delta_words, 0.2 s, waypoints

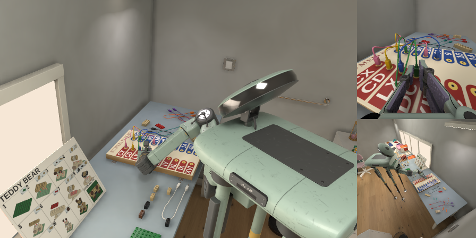R -106 908 1329, -4 30 95, 100 0 5, 11. Base. Camera 1749, 3 47 88, 100 -7 0

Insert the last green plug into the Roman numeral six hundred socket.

R right 0 open 15 B500500500
